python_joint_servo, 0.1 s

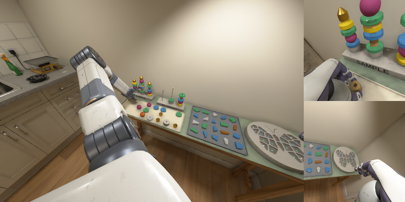R joints 117 15 -78 101 -98 101 -96, 477 31 424, 0 0 -100, 100 0 0, 96, tips 15 -12 123, 21 106 124, 4 106 125, -13 107 122, -28 104 102. L joints 15 107 -75 90 26 -22 153, 285 769 25, 33 0 -94, -1 -100 0, 8, tips 15 -31 125, 15 -64 125, 7 -44 74, -10 -40 66, -21 -39 59. Torso joints 686. Base. Head 63 40. Camera 89 76 608, 35 68 -64, 89 -46 0
right.servo_j([2.035, 0.264, -1.357, 1.763, -1.714, 1.765, -1.675])
right.gripper.move(0.096)
right.move_thumb(0.015, -0.012, 0.123)
right.move_index(0.021, 0.106, 0.124)
right.move_middle(0.004, 0.106, 0.125)
right.move_ring(-0.013, 0.107, 0.122)
right.move_little(-0.028, 0.104, 0.102)
left.servo_j([0.254, 1.864, -1.317, 1.566, 0.454, -0.385, 2.669])
left.gripper.move(0.008)
left.move_thumb(0.015, -0.031, 0.125)
left.move_index(0.015, -0.064, 0.125)
left.move_middle(0.007, -0.044, 0.074)
left.move_ring(-0.010, -0.040, 0.066)
left.move_little(-0.021, -0.039, 0.059)
torso.move(0.686)
base.move(0.000, 0.000, 0.000)
head.move(1.094, 0.694)

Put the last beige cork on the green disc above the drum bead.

left.gripper.move(0.000)
left.move_thumb(0.016, -0.044, 0.121)
left.move_index(0.017, -0.053, 0.122)
left.move_middle(0.007, -0.043, 0.071)
left.move_ring(-0.010, -0.040, 0.063)
left.move_little(-0.020, -0.040, 0.056)
head.move(1.092, 0.693)
